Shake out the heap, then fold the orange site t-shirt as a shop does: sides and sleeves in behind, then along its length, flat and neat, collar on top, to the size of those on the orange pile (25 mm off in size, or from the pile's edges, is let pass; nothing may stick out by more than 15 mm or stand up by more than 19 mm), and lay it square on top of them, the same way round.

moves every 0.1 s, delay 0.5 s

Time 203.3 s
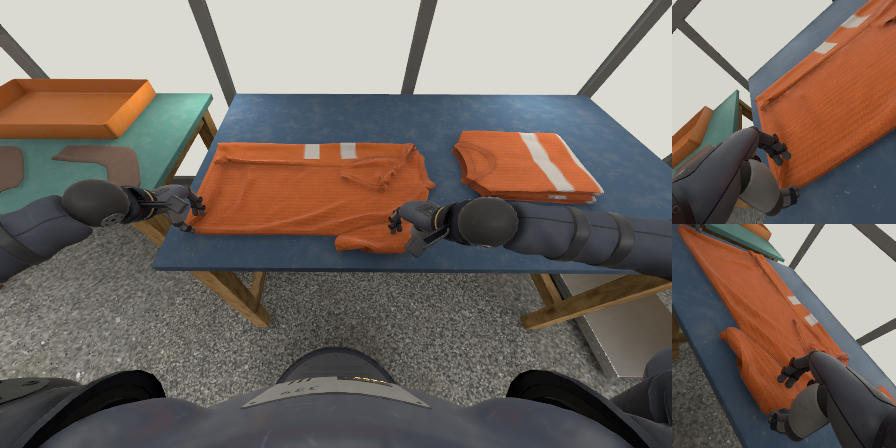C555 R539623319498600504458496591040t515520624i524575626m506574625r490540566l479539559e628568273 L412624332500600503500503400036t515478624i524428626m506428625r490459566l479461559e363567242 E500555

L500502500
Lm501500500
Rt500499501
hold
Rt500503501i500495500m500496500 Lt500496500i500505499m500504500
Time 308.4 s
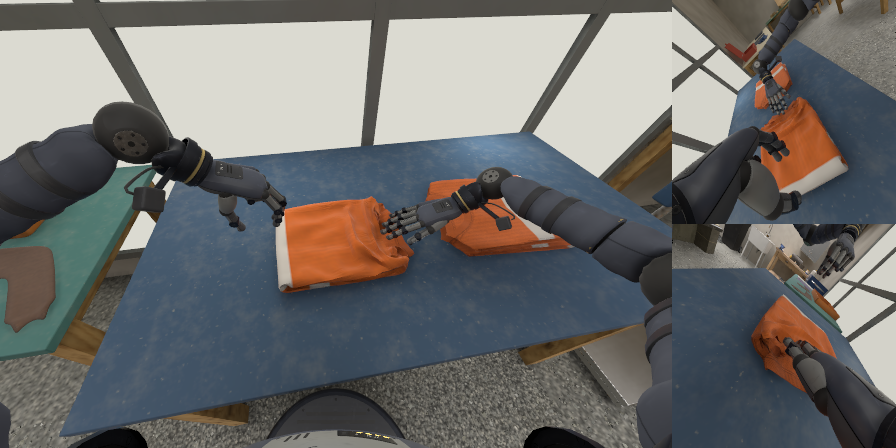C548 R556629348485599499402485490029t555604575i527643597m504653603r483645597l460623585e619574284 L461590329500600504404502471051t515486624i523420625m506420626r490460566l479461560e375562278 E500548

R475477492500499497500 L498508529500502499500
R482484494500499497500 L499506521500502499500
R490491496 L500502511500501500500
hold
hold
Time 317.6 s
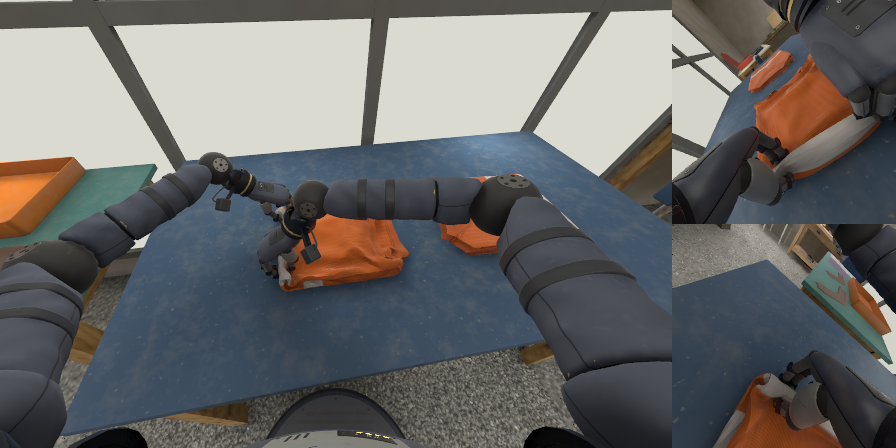C548 R469630322510599503402510483005t516538622i524558624m505558624r490540559l479540554e564568315 L462630363511599503402511483004t515460622i524440625m506441623r490459559l479459554e394582293 E500548

R501495501499500498500e499492501 L498495499499500499500i498517494r499499499
R501489501499500497500t503529486r500501499 L499489499500500498500t504473487r500499499
R501483500500500497500 L500483499500500498500
R502480500500500498500r500501499 L502480500m499515494e498490502
R503480500500500498500i496485494 L503479501500500499500m499515493e498489502
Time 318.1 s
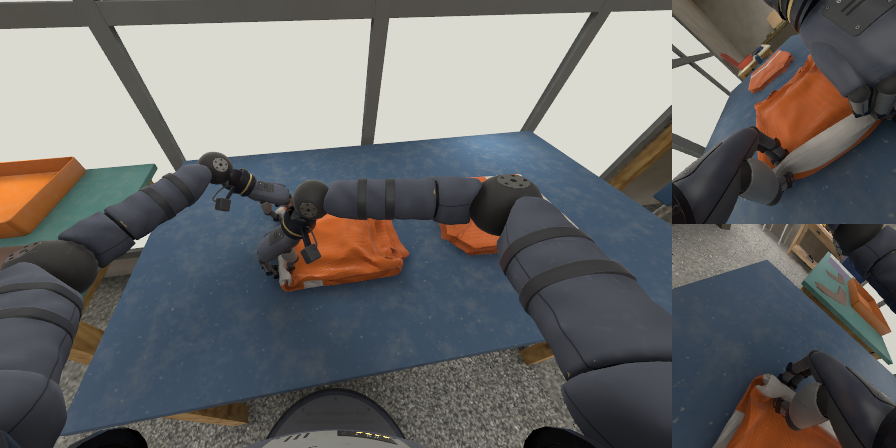C548 R469629322510599502402511483004t516538623i524557624m506556624r490542557l478542551e564568315 L462629363511599502402511483004t515460622i523441625m506442624r490458556l478459551e394582293 E500548

R504480501 L504480501t503472487
R504481501500500499500i497485494 L504481500500500498500t503472486i496517493
R504481501500500499500 L504481500m497515492
R504482500500500499500m499486493 L504482500t503472486
R503485500500500499500t503530486 L504485500500500499500
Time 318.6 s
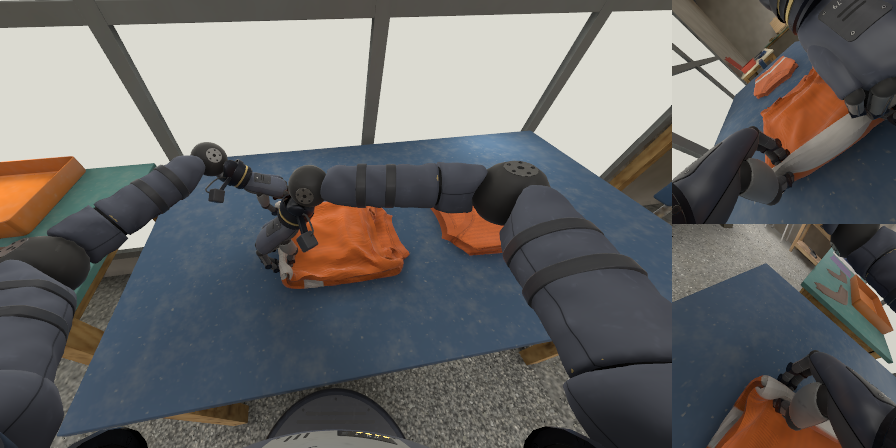C548 R471621322515599502403515483004t516538623i524557625m506556624r490543556l478542551e564561315 L463621363514599502402514483003t516460623i524442625m507442625r490457556l478458551e393579293 E500548

R502490500500500499500i497485494 L502490500
hold
R500499500
Ri497484493
Rm501485493
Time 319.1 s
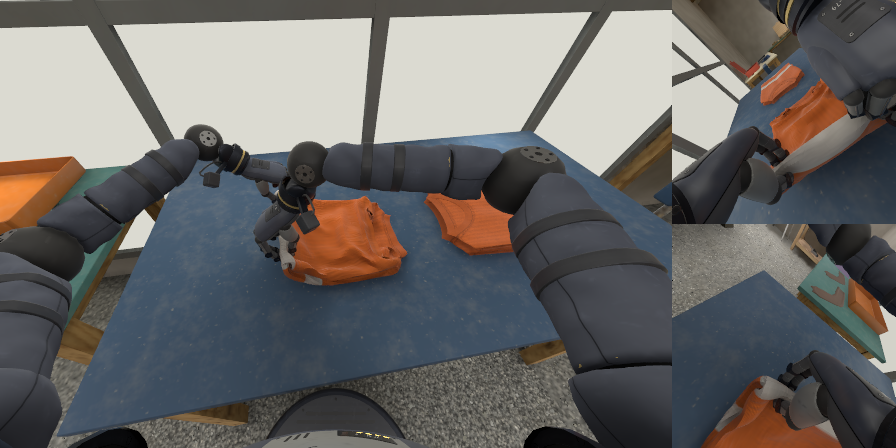C548 R473611323517599502403517483004t516538623i524557625m504556624r490543556l478542551e565556315 L465611363516599502403516483003t515460623i523441625m504442625r490457556l478458551e393576294 E500548

hold
hold
Rt504531485
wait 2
R501495500 L501495500
R502489500e504490499 L503489501
R504483501501500501500 L504482501
R505479500 L505478500500500501500
R505476500500500501500 L505476500e502485505
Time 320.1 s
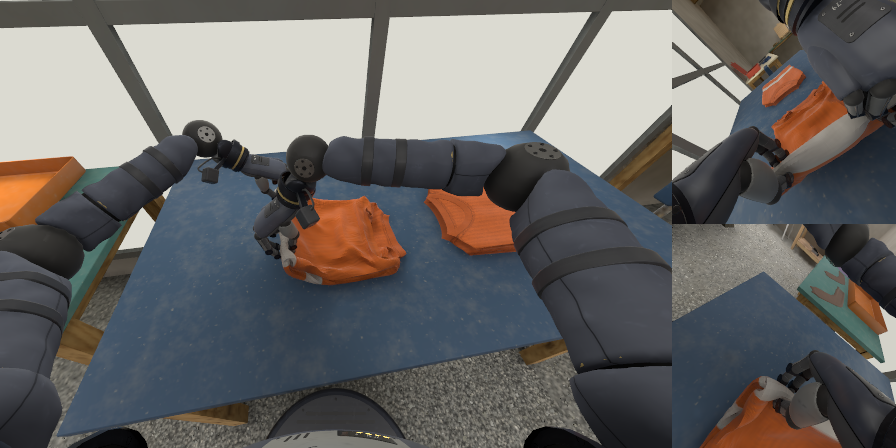C548 R473610323517598502403517483003t516537624i525556625m503555625r490543556l478542551e565555315 L465610363516599502403516483003t515460623i523441625m504442625r490457556l478458551e393575294 E500548

R505476500 L505477500500500501500
R506477501500500501500 L505477500
R505477501500500502500 L505476501500500501500
R505477500 L505476501
R504476500500500502500 L504476500500500502500
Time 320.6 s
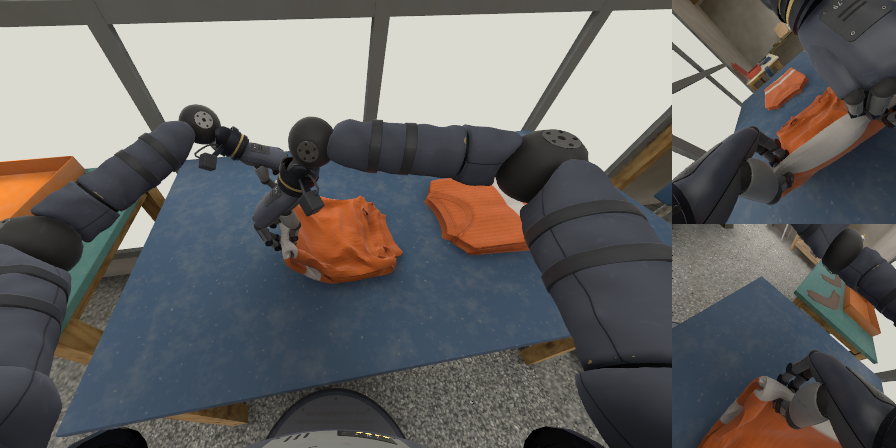C548 R475599323516599503403516483003t516537624i525556625m503555625r490543556l478542551e568550314 L467599364515599502403515483003t515460623i523441625m504442625r490457556l478458551e394571296 E500548

R503476500499500502500 L503476500500500502500
R503477500499500502500e503490498 L503476500500500502500
R503477500499500502500e505488497 L503477500500500502500
R503476501500500502500 L503476500500500503500
R503476501500500502500 L503476500499500503500
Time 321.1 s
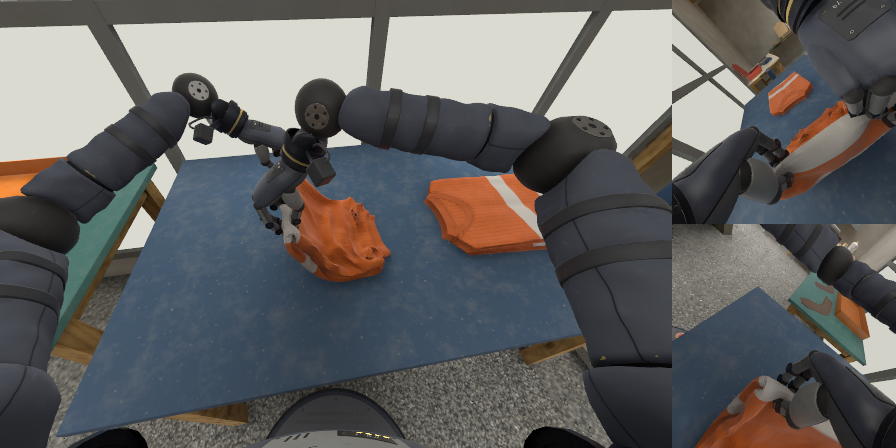C548 R477588323513599503402513483003t516537624i525556625m503555625r490543556l478542551e571545313 L470588364513599502402513483003t515460623i523441625m504442625r490457556l478458551e396564299 E500548

R502476500499500503500 L503476501499500502500
R502477500499500503500 L502476501500500502500
R502476500 L502476500500500503500e507481503
R501476500500500502500 L501476499500500503500
R500476499500500503500 L501476499500500503500
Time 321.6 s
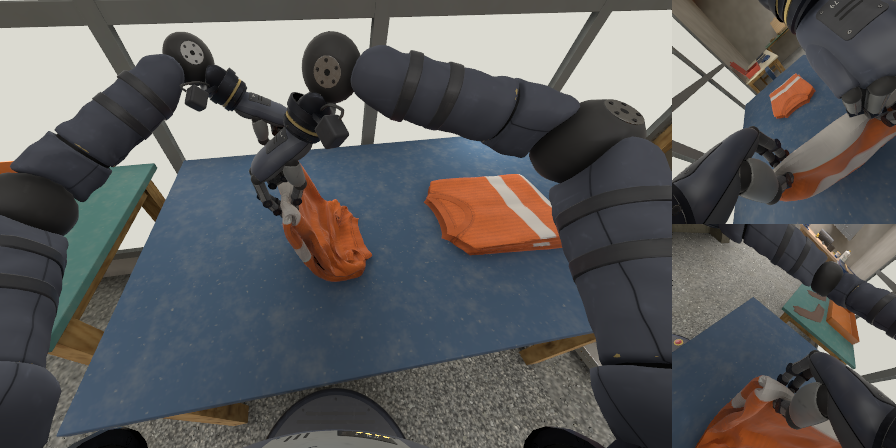C548 R479575324509600502402509483003t516537624i525556625m503555625r490543556l478542551e573540312 L471575364509600502402509483003t515460623i523441625m504442625r490457556l478458551e400557302 E500548

R500477499499500503500 L501476500499500503500
R501477501499500503500 L500477500499500503500
R501481500 L501481500
R500486499500500502500 L500486500500500502500
R500493500 L500492499
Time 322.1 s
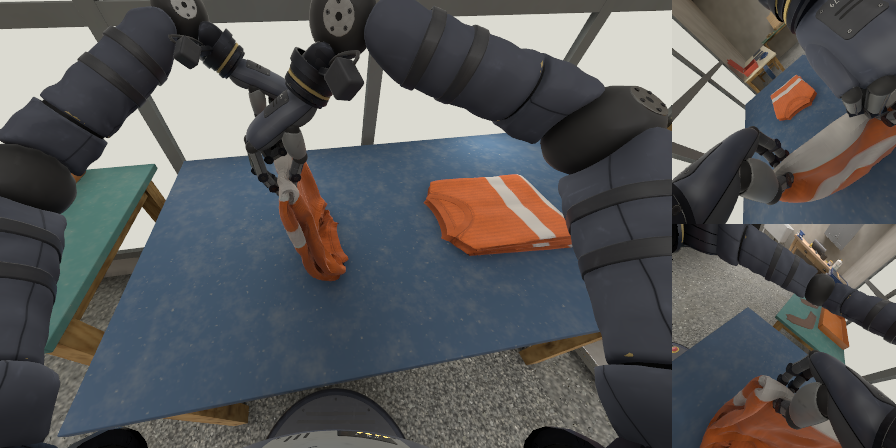C548 R479561324503600501402503483003t516537623i525556625m503555625r490543556l478542551e574537311 L472562364503600501401503483003t515460623i523442625m504442625r490457556l478458551e405548304 E500548

hold
R500500500
hold
hold
L500500500
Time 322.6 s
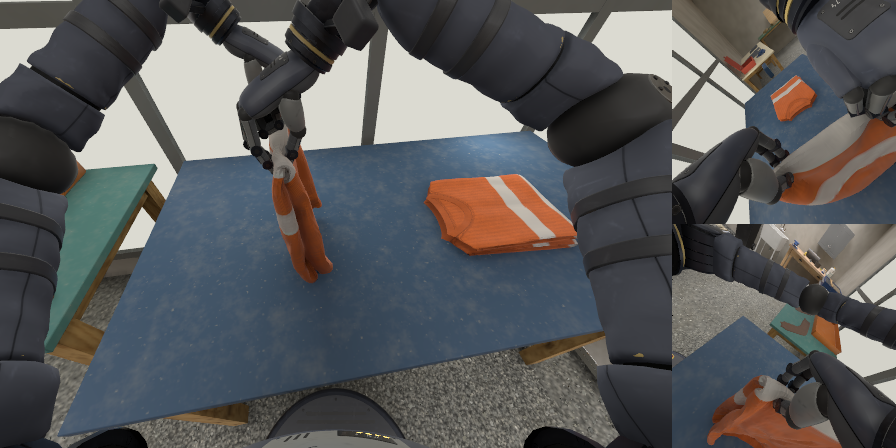C548 R479554324500600500401500483003t516538623i525556625m503555625r490543556l478542551e573534311 L472554364500600500401500483003t515460623i523442625m504443625r490457556l478458551e409542306 E500548

hold
hold
hold
hold
R500497499e501494498 L500497499
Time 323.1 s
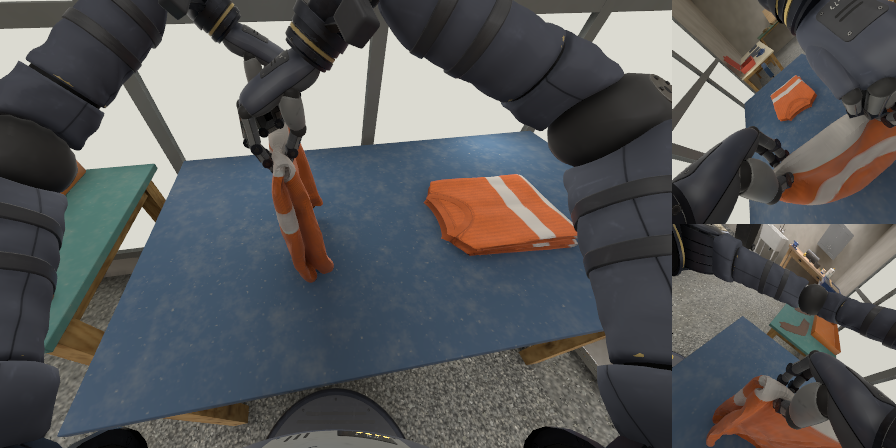C548 R479554324500600500401500483003t516538623i525556625m503555625r490543556l478542551e573534311 L472554364500600500401500483003t515460623i523442625m504443625r490457556l478458551e409542305 E500548

R500491500e501488498 L500491499e499490499
R500482500e500482499 L500482500e499482499
R500476499e500478500 L500476500e500477500
R500473499e499476500 L500472499e501475500
R501473500e499476500 L500473499e501475500
R501477500e500477500 L500476500e500477500
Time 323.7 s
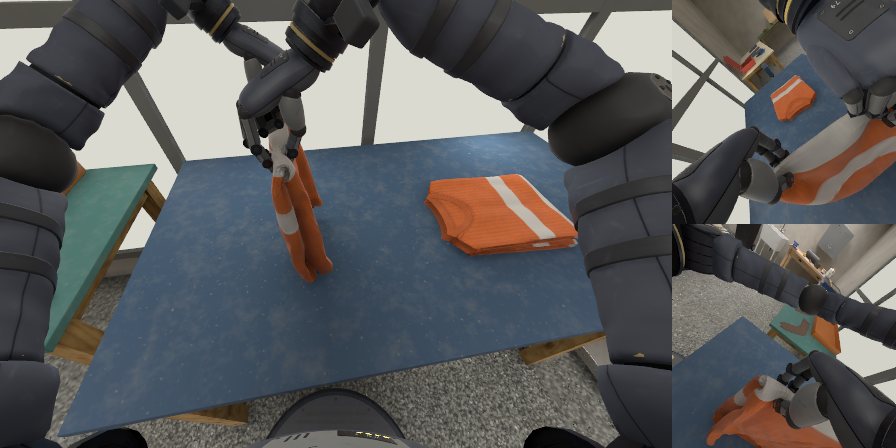C548 R479554324500600500401500483003t516538623i525556625m503555625r490543556l478542551e573532310 L472554364500600500401500483003t515460623i523442625m504443625r490457556l478458551e409541305 E500548

R500478500e500478500 L500478500e500478500
R500478500e500478500 L501479500e499478500
R500482499e501480500 L501482499e498480499
R500490499e502486500 L500489499e497487499
hold
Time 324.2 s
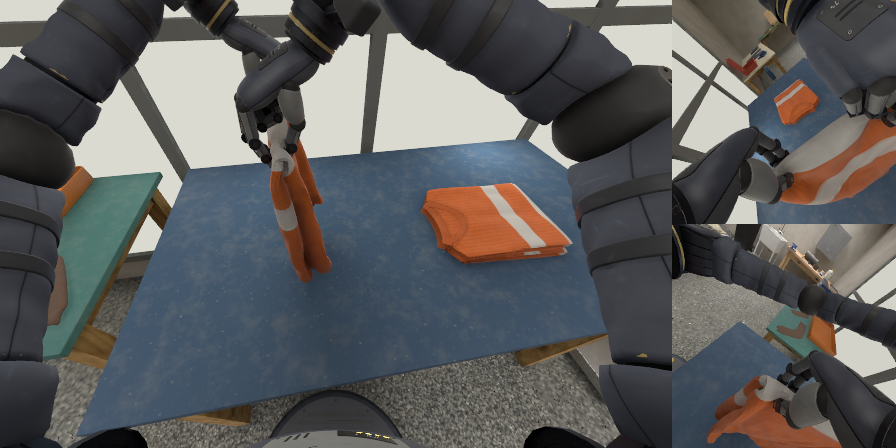C548 R479552324500600500401500483003t516538623i525556625m503555625r490543556l478542551e573531310 L471552364500600500401500483003t515460623i523442625m504443625r490457556l478458551e409540305 E500548

hold
hold
hold
hold
hold
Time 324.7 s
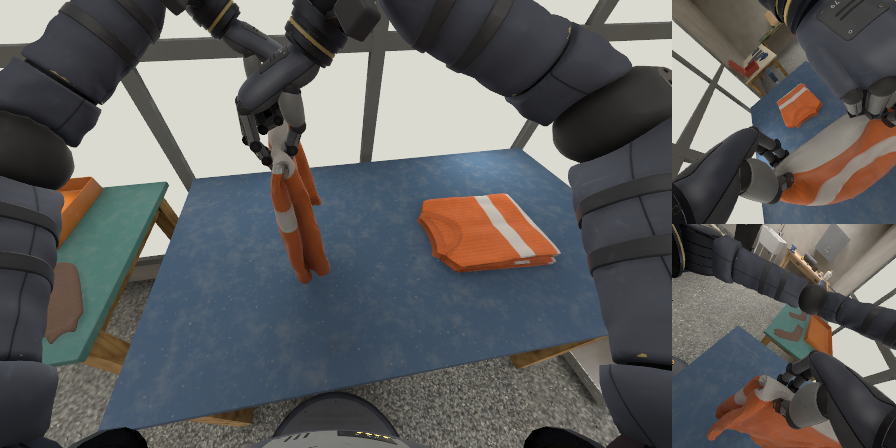C548 R479554324500600500401500483003t516538623i525556625m503555625r490543556l478542551e573533310 L472554364500600500401500483003t515460623i523442625m504443625r490457556l478458551e408542305 E500548

hold
hold
hold
hold
hold
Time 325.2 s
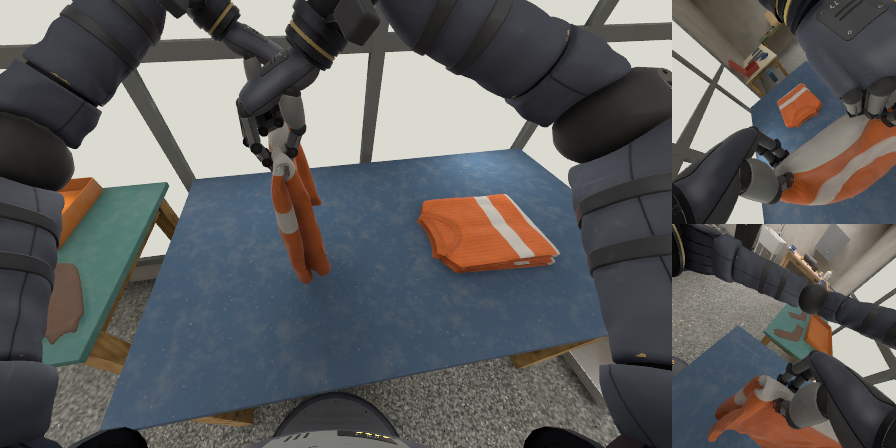C548 R479554324500600500401500483003t516538623i525556625m503555625r490543556l478542551e573533310 L472554364500600500401500483003t515460623i523442625m504443625r490457556l478458551e409541305 E500548

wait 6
B500500499
B500500495
B500500488
B500500479
R502499500 B500500472
L503500500 B500500465
B500500458
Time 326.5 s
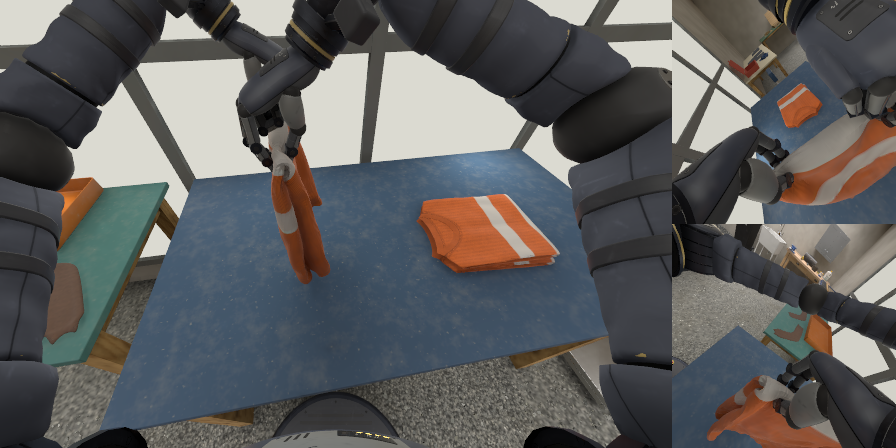C548 R479554324500600500401500483003t516538623i525556625m503555625r490543556l478542551e574533310 L472554364500600500401500483003t515460623i523442625m504443625r490457556l478458551e409541305 E500548

L501499500t504471486 B500500452
B500500446
B500500440
R502500500t504531485 B500500435
L502499500 B500500431
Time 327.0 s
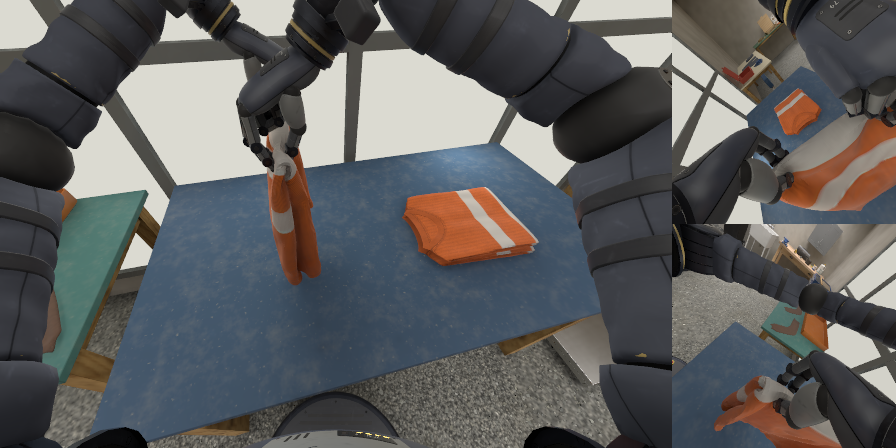C548 R479554324500600500401500483003t516538623i525556625m503555625r490543556l478542551e575533309 L472554364500600500401500483003t515460623i523442625m504443625r490457556l478458551e411541307 E500548

B500500427
L501500499 B500500423
B500500420
B500500418
L501499499 B500500417
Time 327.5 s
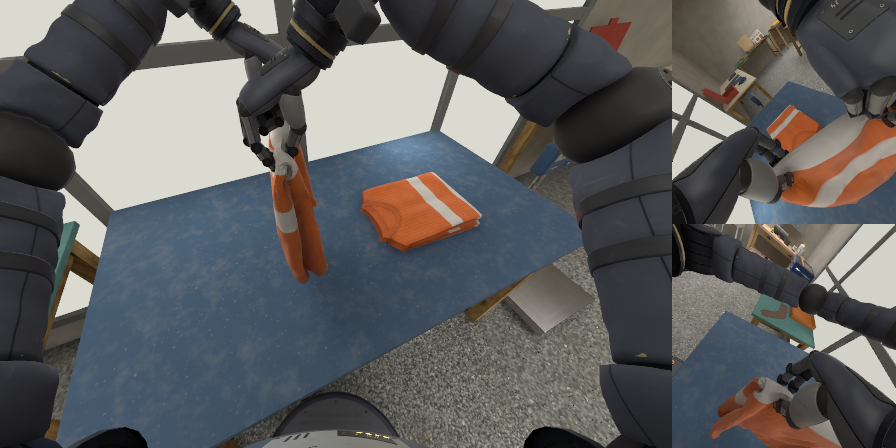C548 R480554324500600500401500483003t515538623i525556625m503555625r490543556l478542551e576533308 L472554364500600500401500483003t515460623i523441625m504443625r490457556l478458551e412541308 E500548

B500500416
B500500416
B500500417
B500500418
B500500420
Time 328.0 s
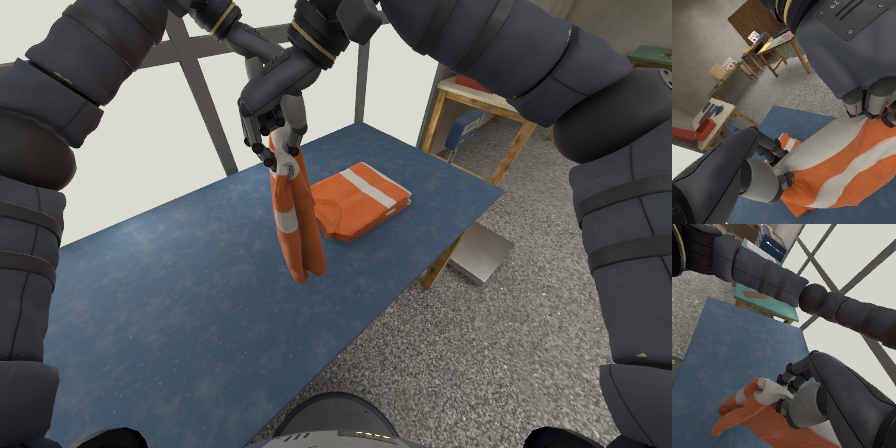C548 R480554324500600500401500483003t514538623i525556625m503556625r490543556l478542551e577533308 L472554364500600500401500483003t516460623i523441625m504443624r490457556l478458551e412541308 E500548

B500500423
B500500427
B500500431
L499499499 B500500436
B500500441
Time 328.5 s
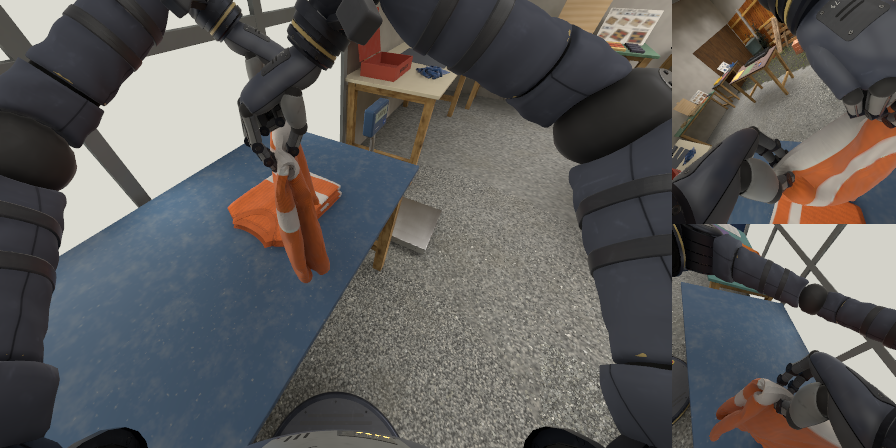C548 R480554324500600500401500483003t514538623i525556625m503556625r490543556l478542551e577533308 L472554364500600500401500483003t516460623i523441625m504443624r490457556l478458551e412541308 E500548

B500500446
R499499499 B500500453
B500500460
B500500466
L498500499 B500500473
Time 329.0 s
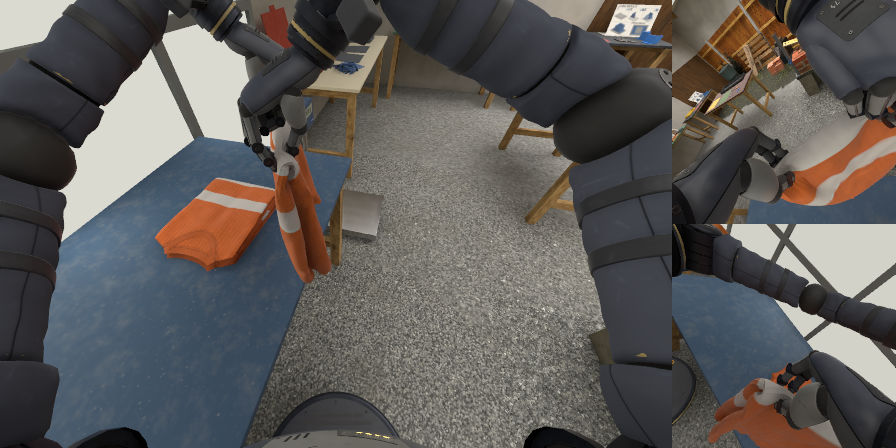C548 R480554324500600500401500483003t514538623i525556625m503556625r490543556l478542551e576533308 L472554364500600500401500483003t517460623i523441626m504444624r490457556l478458551e411541307 E500548

R499500499 B500500481
B500500489
R498500499 L498499500
B504500500
B512500500
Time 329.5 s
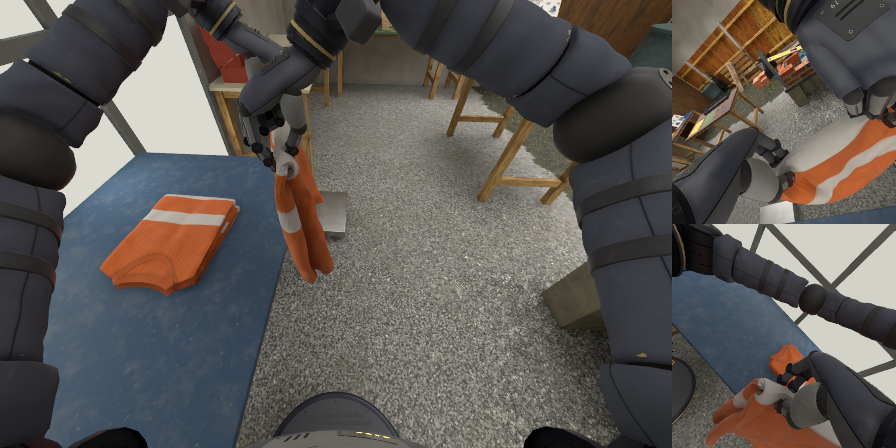C548 R479553324500600500401500483003t513538623i525556625m503556625r490543556l478542551e573533310 L472554364500600500401500483003t517460623i523441626m504444624r490457556l478458551e409541305 E500548

B520500500
B528500500
R501501504 B535500500
B541500500
B547500500
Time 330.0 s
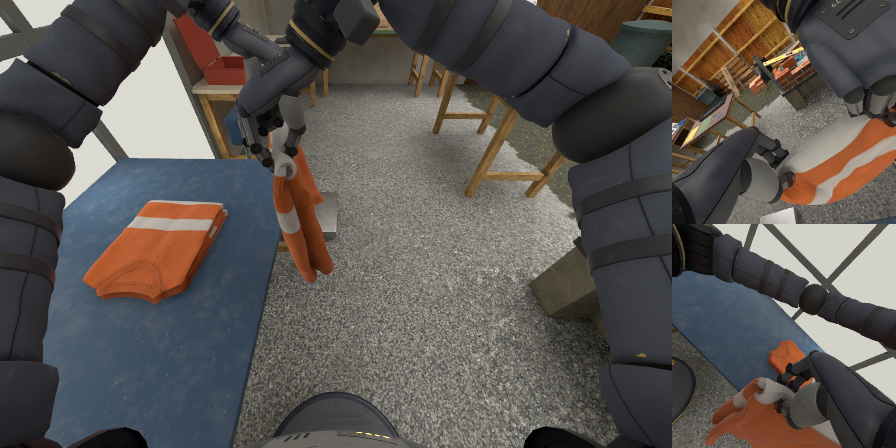C548 R479553324500600500401500483003t513538623i525556625m503556625r490543556l478542551e573533312 L472553364500600500401500483003t517460623i523441626m504444624r490457556l478458551e409542307 E500548

B553500500
B558500500
B561500500
B564500500
B567500500
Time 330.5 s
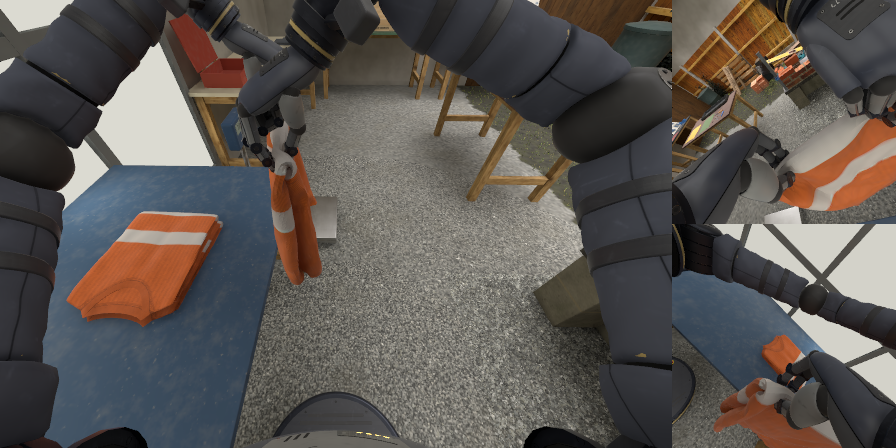C548 R479553324500600500401500483003t513538623i525556625m503556625r490543556l478542551e573533311 L472553364500600500401500483003t517460623i523441626m504444624r490457556l478458551e409541306 E500548

B569500500
B568500499
B567500499
B566500500
B564500500
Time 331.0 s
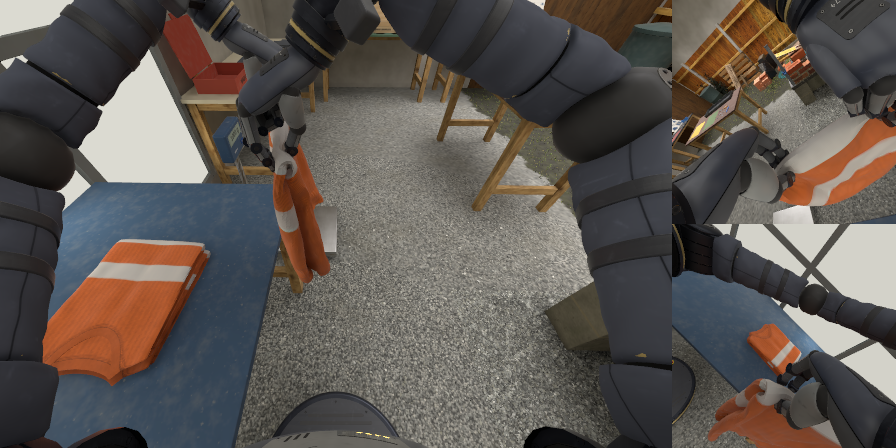C548 R479554324500600500401500483003t513538623i525556625m503556625r490543556l478542551e573533314 L472554364500600500401500483003t517460623i523441626m504444624r490457556l478458551e409541309 E500548

B561500500
B556500500
B551500500
B545500499
B539500499
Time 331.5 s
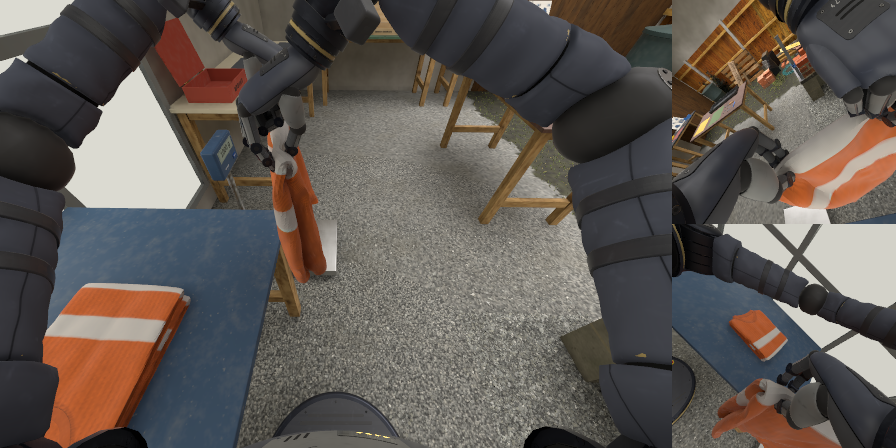C548 R479554324500600500401500483003t513538623i525556625m503556625r490543556l478542551e573533313 L472554364500600500401500483003t517460623i523441626m504444624r490457556l478458551e409541308 E500548

B533500500
B525500500
B517500500
B510500500
hold
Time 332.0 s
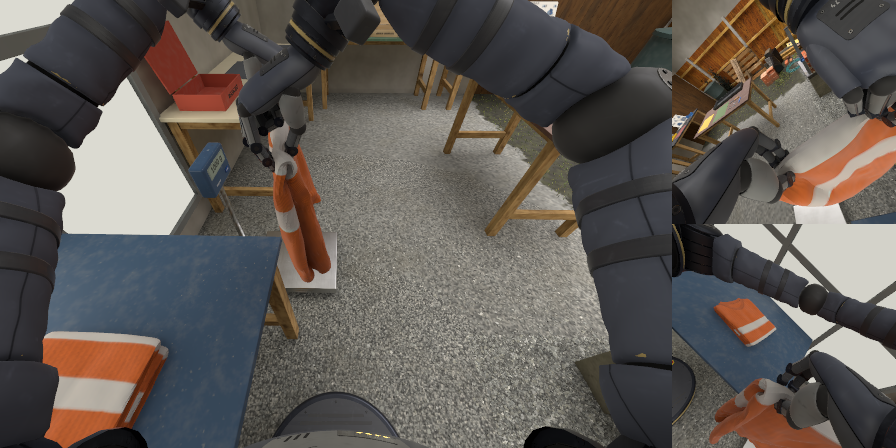C548 R479554324500600500401500483003t513538623i525556625m503556625r490543556l478542551e573533311 L472554364500600500401500483003t517460623i523441626m504444624r490457556l478458551e409541307 E500548

hold
hold
hold
hold
hold
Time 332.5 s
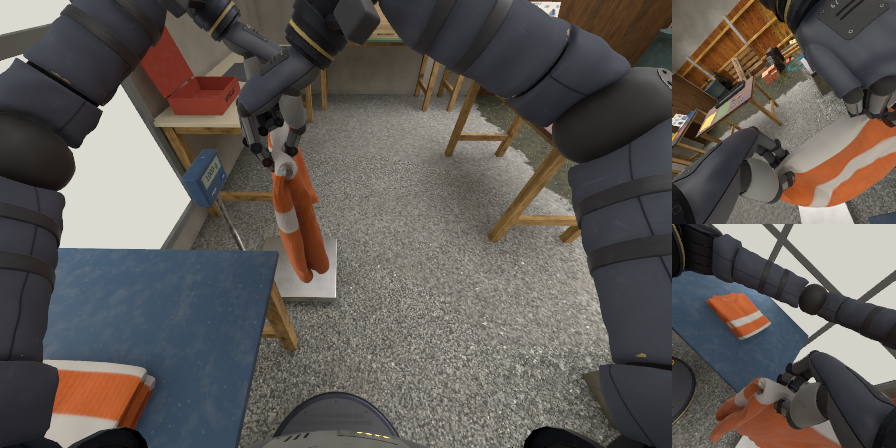C548 R479554324500600500401500483003t513538623i525556625m503556625r490543556l478542551e573533310 L472554364500600500401500483003t517460623i523441626m504444624r490457556l478458551e409541305 E500548

hold
hold
hold
hold
hold
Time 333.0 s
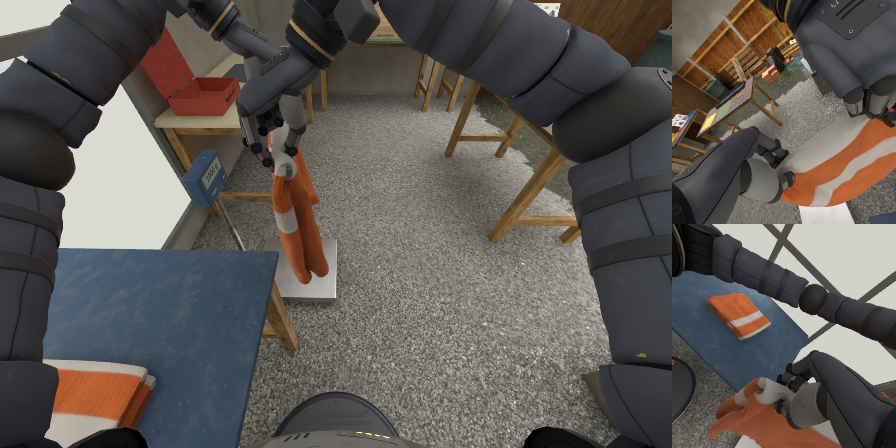C548 R479554324500600500401500483003t513538623i525556625m503556625r490543556l478542551e573533310 L472554364500600500401500483003t517460623i523441626m504444624r490457556l478458551e409541305 E500548

hold
hold
hold
hold
hold
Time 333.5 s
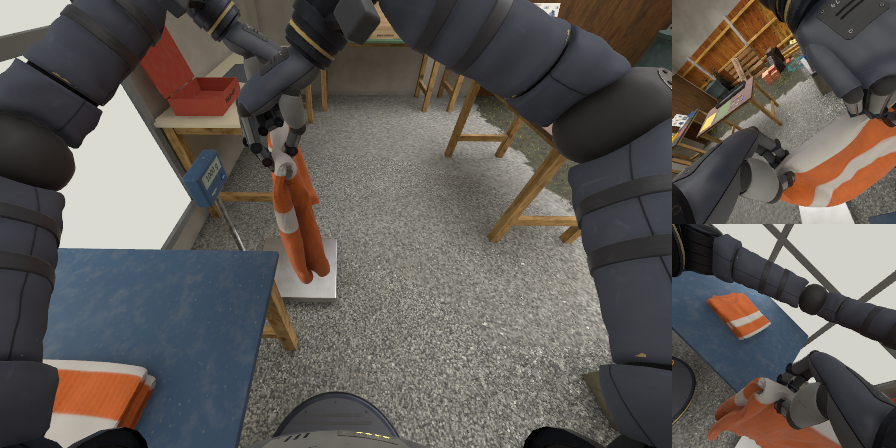C548 R479554324500600500401500483003t513538623i525556625m503556625r490543556l478542551e573533310 L472554364500600500401500483003t517460623i523441626m504444624r490457556l478458551e409541305 E500548

hold
hold
hold
hold
hold
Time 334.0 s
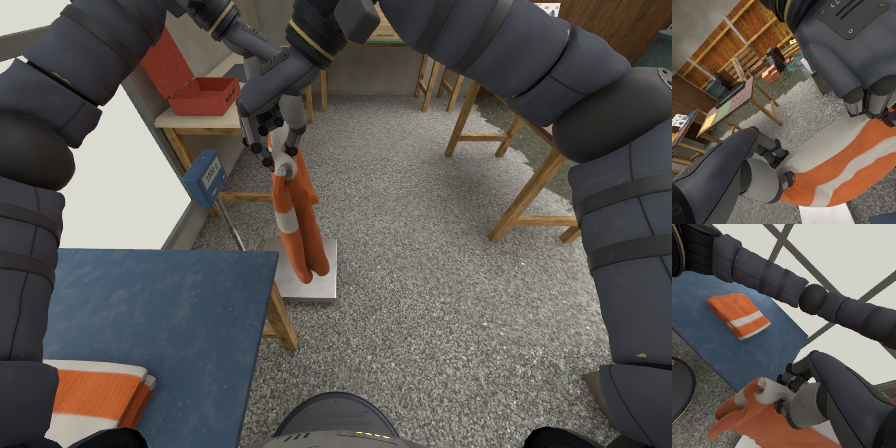C548 R479554324500600500401500483003t513538623i525556625m503556625r490543556l478542551e573533310 L472554364500600500401500483003t517460623i523441626m504444624r490457556l478458551e409541305 E500548

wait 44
B502500503
B510500516
B521501534
R497501503 L497502503 B528501546
L495503505 B527501543
B520501530
B508500514
R505497492 L506495492 B500500506
B498500510
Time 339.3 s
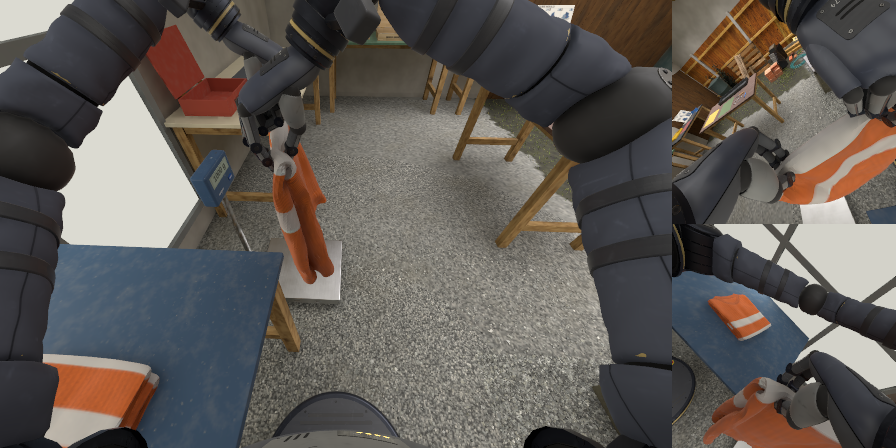C548 R479553324500600500401500483003t513538623i525556625m503556625r490543556l478542551e573533311 L471553364499600501401500483003t517460623i523441626m504444624r490457556l478458551e408541306 E500548

R502497494 B499500521
L496501502 B500500530
R495503506 L494504506 B501500538
B501500545
L500498498 B500500551
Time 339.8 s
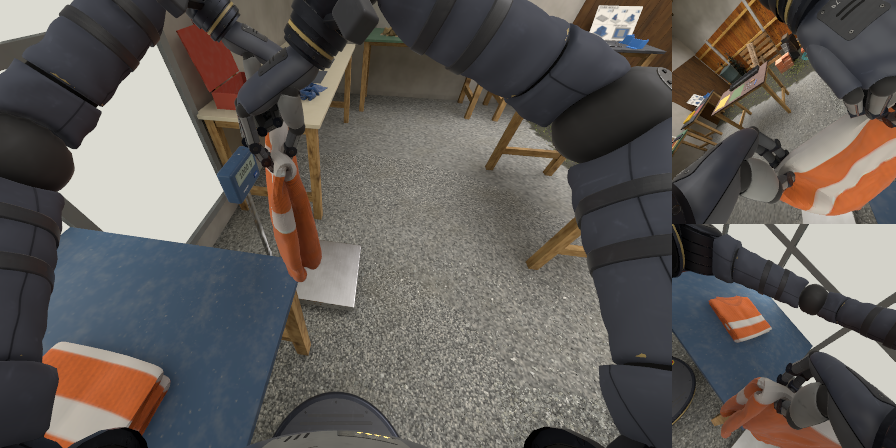C548 R479554323500600500401500483003t513538623i525556625m503556625r490543556l478542551e573533310 L472554364500600500401500483003t517460623i523441626m504444624r490457556l478458551e408541304 E500548

B500500556
B500500562
R498500500 B500500568
L498501502 B500500573
B500500576
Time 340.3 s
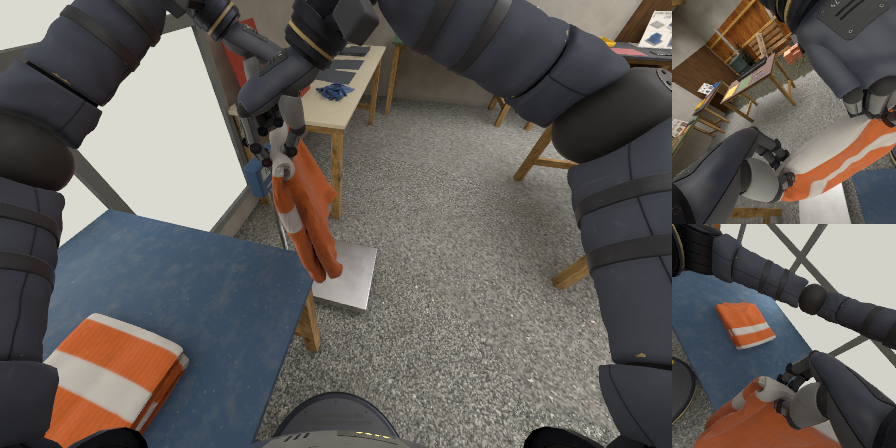C548 R479554324500600500401500483003t514538623i525556625m503556625r490543556l478542551e573533309 L471554364500600500401500483003t517460623i523441626m504444624r490457556l478458551e409541304 E500548

B500500579
L500499497 B500500581
B500500583
B500500583
B500500584
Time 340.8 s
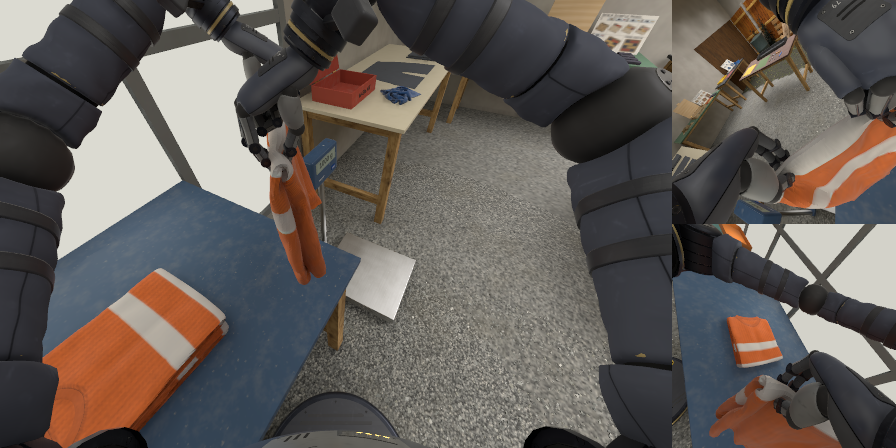C548 R479554323500600500401500483003t514537623i525556625m503556625r490543556l478542551e573533310 L471554364500600500401500483003t516460623i523441626m504444624r490457556l478458551e409541305 E500548

L500499499 B500500583
Li497518493 B500500581
B500500578
B500500575
Lm502514493 B500500571
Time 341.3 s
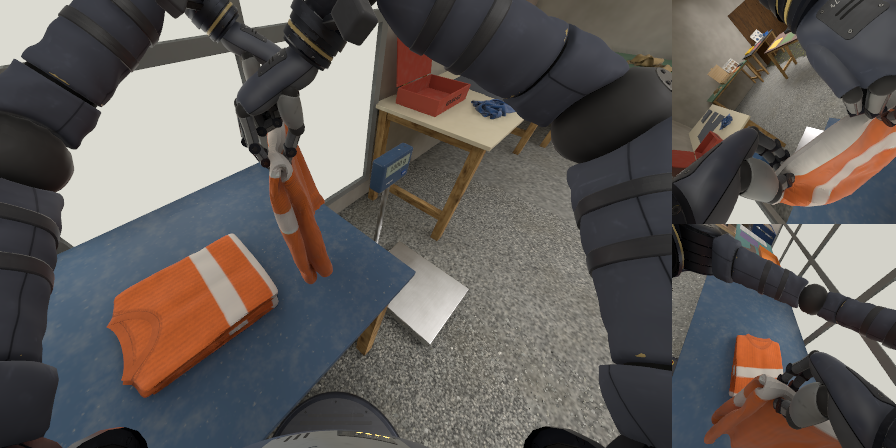C548 R479554324500600500401500483003t515538624i525556625m503556625r490543556l478542551e570533312 L471554364500600500401500483003t516460623i523441626m504444624r490457556l478458551e406542302 E500548

B500500566
Li498518492 B500500561
Lt503470485i498518492m497515492 B500500555
L502499500 B500500548
R502499500 B500500541
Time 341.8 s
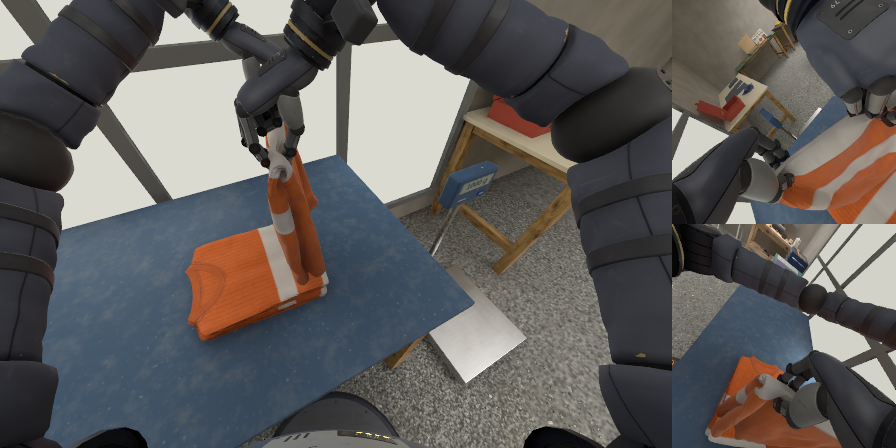C548 R479554324500600500401500483003t516538624i525556625m503555625r490543556l478542551e571533312 L471554364500600500401500483003t515460623i523441626m504444624r490457556l478458551e406542303 E500548

B500500534
B500500527
B500500519
B500500511
R502500500 L502500500
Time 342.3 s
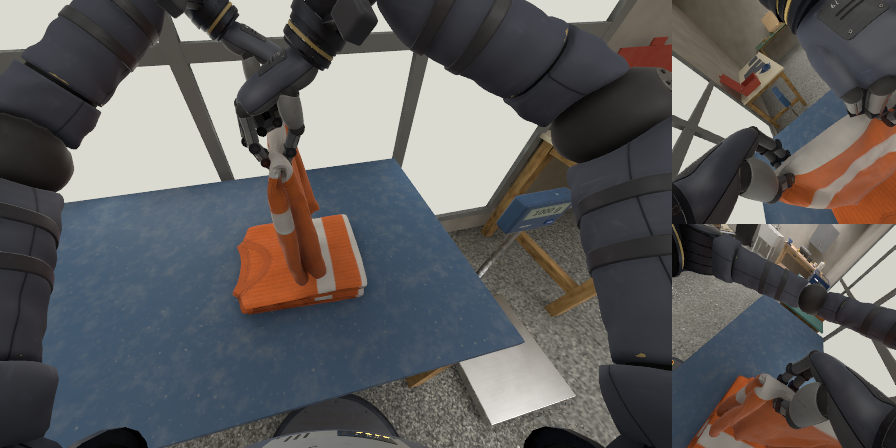C548 R479554324500600500401500483003t516538624i525556625m503555625r490543556l478542551e572533311 L471554364500600500401500483003t515461623i525442625m502444625r490457556l478458551e408542304 E500548

R502500500
hold
hold
hold
hold
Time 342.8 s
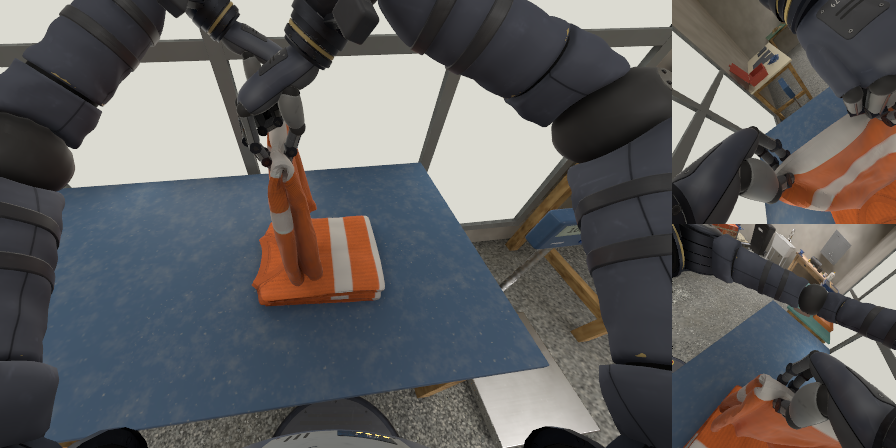C548 R479553324500600500401500483003t516537624i525556625m503555625r490543556l478542551e574533310 L471554364500600500401500483003t515461623i525442625m501444625r490457556l478458551e409542305 E500548

hold
hold
hold
hold
hold
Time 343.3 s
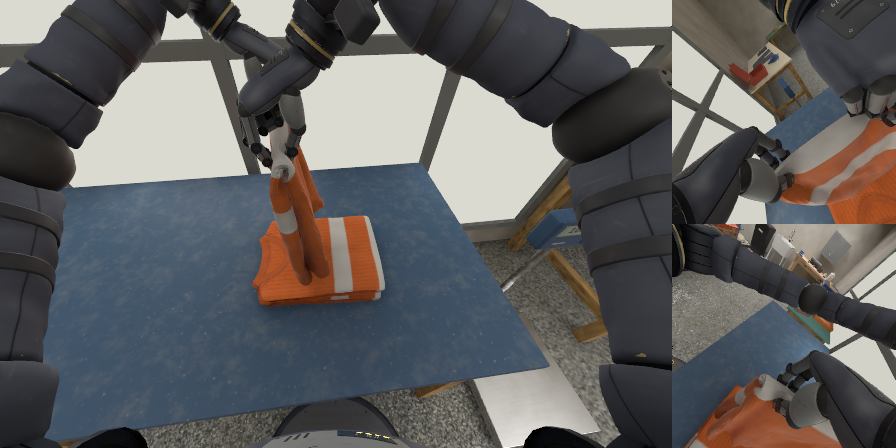C548 R479554324500600500401500483003t516538624i525556625m503555625r490543556l478542551e573533310 L472554364500600500401500483003t515461623i525442625m501444625r490457556l478458551e409542305 E500548

hold
hold
hold
hold
hold
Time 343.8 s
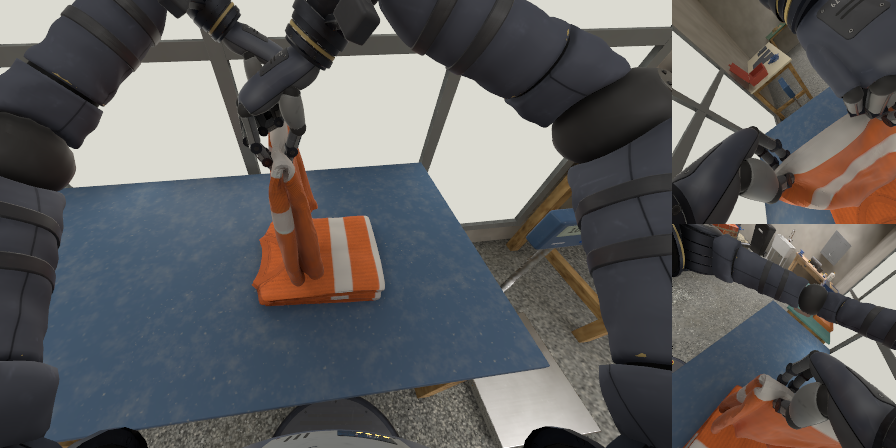C548 R479554324500600500401500483003t516537624i525556625m503555625r490543556l478542551e573533310 L472554364500600500401500483003t515461623i525442625m501444625r490457556l478458551e409542305 E500548

hold
hold
hold
hold
hold
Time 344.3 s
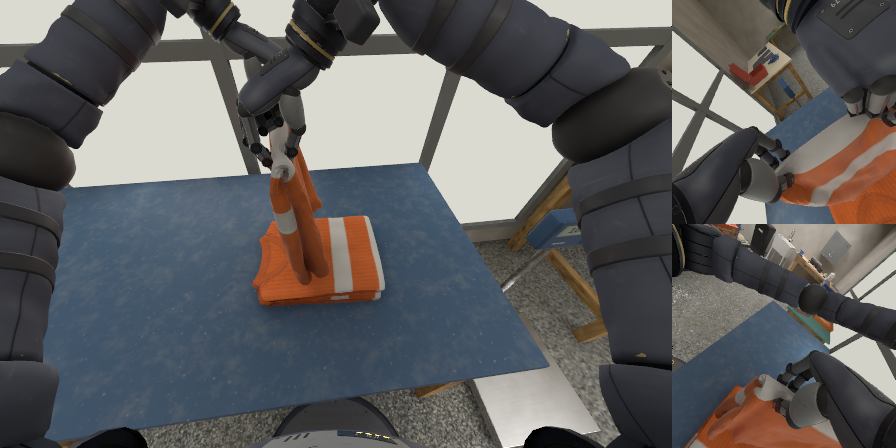C548 R479554324500600500401500483003t516538624i525556625m503555625r490543556l478542551e573533310 L472554364500600500401500483003t515461623i525442625m501444624r490457556l478458551e409542305 E500548

hold
hold
hold
hold
hold
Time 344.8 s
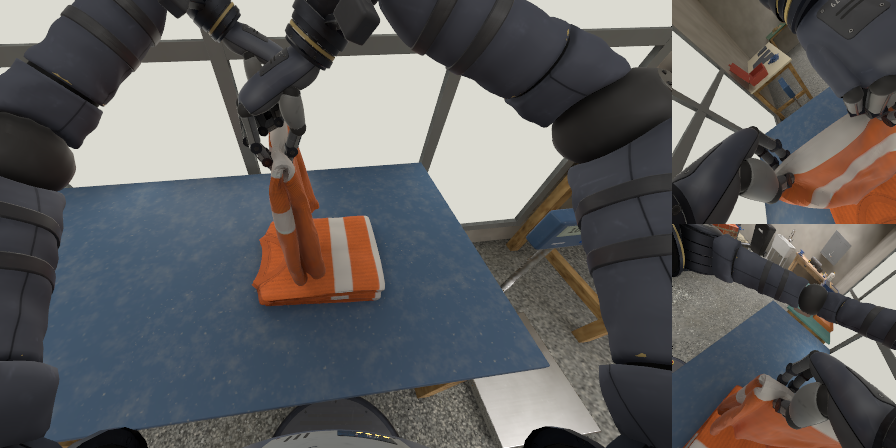C548 R479554324500600500401500483003t516537624i525556625m503555625r490543556l478542551e573533310 L472554364500600500401500483003t515461623i525442625m501444625r490457556l478458551e409542305 E500548

hold
R496500500 L496500500
R490499500500500501500 L491499500500500501500
R483499500500501502500 L485499500500501502500
R478499499500501502500 L481499500500501502500
R477500499499501502500 L479499500499501502500
R477499499499501502500 L479499500499501502500
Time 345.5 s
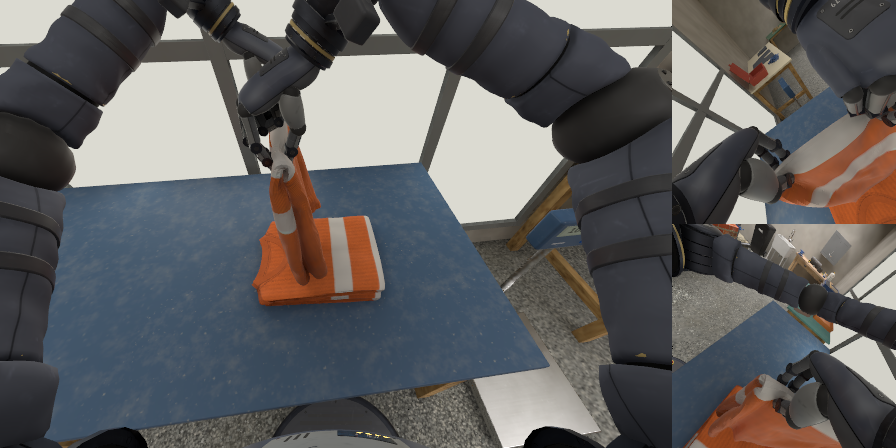C548 R479554324500600500401500483003t516537624i525556625m503555625r490543556l478542551e573533310 L471554364500600500401500483003t515461623i525442625m501444625r490457556l478458551e408542305 E500548

R478499500500501503500 L479499500500501502500
R478499500500501503500e485497500 L480499500500501502500
R478499499500501502500 L480498500499501503500
R478499499500501502500 L480498500499501503500
R478500499500501503500 L480499499500501502500
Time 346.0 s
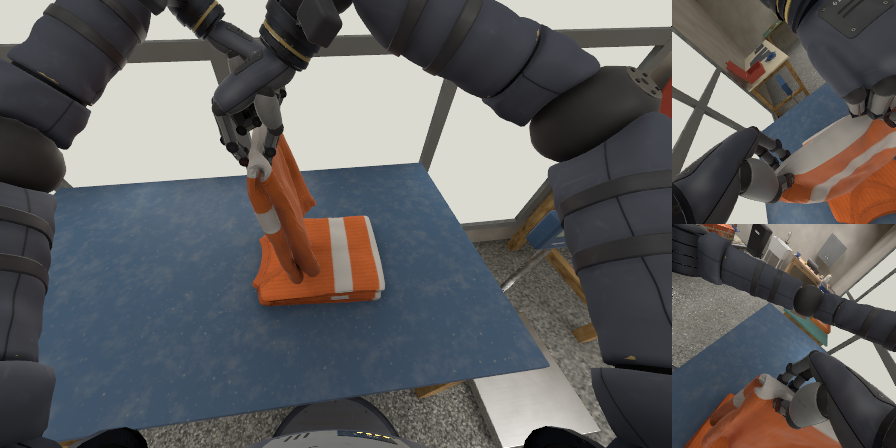C548 R468553324497600499401496485003t516538624i525556625m503555625r490543556l478542551e564533312 L461554364496600499401496485003t515461623i525442625m501444624r490457556l478458551e406541304 E500548

R478500499500501503500 L479500499500501502500
R478500498500501503500 L479501498499501503500e493497494
R477500497500501503500 L479500497499501503500e493496494
R478500497500501503500e485494497 L479500497500501503500e492497495
R478500496500501503500e486489495 L480500497500501503500
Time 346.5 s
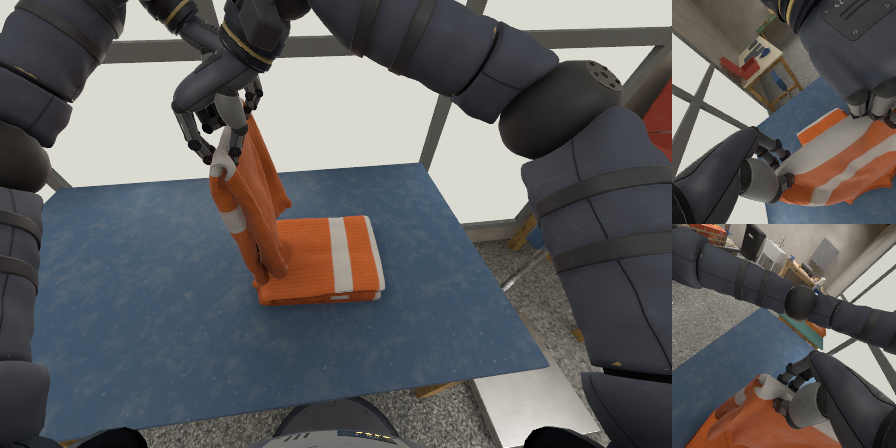C548 R456553324493600499401493486003t516538624i525556625m503555625r490543556l478542551e555532312 L451553365492600499401492487003t515461623i525442625m501444624r490457556l478458551e403540302 E500548

R478501496500501503500e486488494 L480500497
R478501497500501503500m502485492e485490494 L479500497500500503500
R478500497500501503500e484490494 L479500497500501503500
R478500497500501503500e484492494 L479501497499501503500
R479500497500501503500e483496495 L479501497499501503500
